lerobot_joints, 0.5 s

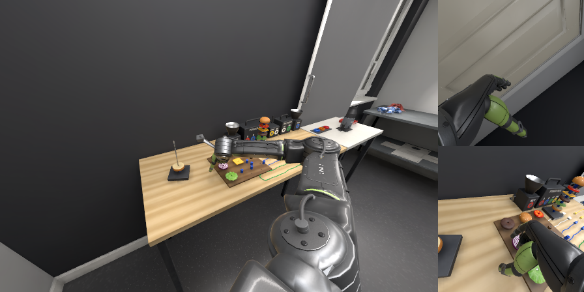R joints 64 86 -71 113 44 -74 113, 463 -496 65, 34 11 -93, 32 -95 1, 44, tips 15 6 124, 15 87 125, 7 43 74, -10 40 65, -22 40 58. L joints 60 30 -9 140 -4 -103 109, 453 288 475, 96 -25 12, -23 -96 -16, 96, tips 15 12 123, 21 -106 124, 4 -106 125, -13 -107 122, -28 -104 102. Torso joints 376. Base. Head -50 31. Camera 79 -71 518, 55 -66 -52, -77 -64 0
{"right_j1.pos": 64.4, "right_j2.pos": 86.1, "right_j3.pos": -71.5, "right_j4.pos": 112.8, "right_j5.pos": 43.6, "right_j6.pos": -74.0, "right_j7.pos": 113.1, "right_grip.pos": 46, "right_thumb_x.pos": 14.9, "right_thumb_y.pos": 5.7, "right_thumb_z.pos": 124.4, "right_index_x.pos": 15.4, "right_index_y.pos": 87.1, "right_index_z.pos": 125.5, "right_middle_x.pos": 6.7, "right_middle_y.pos": 43.3, "right_middle_z.pos": 73.8, "right_ring_x.pos": -9.7, "right_ring_y.pos": 40.3, "right_ring_z.pos": 65.0, "right_little_x.pos": -21.7, "right_little_y.pos": 39.5, "right_little_z.pos": 57.9, "left_j1.pos": 60.3, "left_j2.pos": 30.3, "left_j3.pos": -9.5, "left_j4.pos": 140.3, "left_j5.pos": -4.5, "left_j6.pos": -102.5, "left_j7.pos": 108.6, "left_grip.pos": 100, "left_thumb_x.pos": 15.0, "left_thumb_y.pos": 12.0, "left_thumb_z.pos": 123.1, "left_index_x.pos": 21.1, "left_index_y.pos": -105.7, "left_index_z.pos": 124.2, "left_middle_x.pos": 4.0, "left_middle_y.pos": -106.2, "left_middle_z.pos": 125.3, "left_ring_x.pos": -12.6, "left_ring_y.pos": -106.9, "left_ring_z.pos": 121.5, "left_little_x.pos": -28.2, "left_little_y.pos": -104.4, "left_little_z.pos": 102.2, "t1.pos": 376.4, "forward.pos": 0.0, "left.pos": 0.0, "turn_left.pos": 0.0, "pan.pos": -50.3, "tilt.pos": 31.1}

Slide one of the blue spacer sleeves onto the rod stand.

{"right_j1.pos": 61.1, "right_j2.pos": 101.0, "right_j3.pos": -73.3, "right_j4.pos": 117.4, "right_j5.pos": 46.3, "right_j6.pos": -73.2, "right_j7.pos": 121.3, "right_grip.pos": 46, "right_thumb_x.pos": 14.9, "right_thumb_y.pos": 6.6, "right_thumb_z.pos": 124.4, "right_index_x.pos": 15.4, "right_index_y.pos": 87.3, "right_index_z.pos": 125.5, "right_middle_x.pos": 6.7, "right_middle_y.pos": 43.4, "right_middle_z.pos": 74.0, "right_ring_x.pos": -9.7, "right_ring_y.pos": 40.3, "right_ring_z.pos": 65.0, "right_little_x.pos": -20.7, "right_little_y.pos": 39.5, "right_little_z.pos": 59.4, "left_j1.pos": 60.3, "left_j2.pos": 30.3, "left_j3.pos": -9.5, "left_j4.pos": 140.3, "left_j5.pos": -4.5, "left_j6.pos": -102.5, "left_j7.pos": 108.6, "left_grip.pos": 100, "left_thumb_x.pos": 15.0, "left_thumb_y.pos": 11.9, "left_thumb_z.pos": 123.1, "left_index_x.pos": 21.1, "left_index_y.pos": -105.6, "left_index_z.pos": 124.2, "left_middle_x.pos": 4.0, "left_middle_y.pos": -106.2, "left_middle_z.pos": 125.3, "left_ring_x.pos": -12.6, "left_ring_y.pos": -106.9, "left_ring_z.pos": 121.5, "left_little_x.pos": -28.2, "left_little_y.pos": -104.4, "left_little_z.pos": 102.2, "t1.pos": 376.5, "forward.pos": -0.1, "left.pos": -0.1, "turn_left.pos": 0.0, "pan.pos": -50.1, "tilt.pos": 31.2}
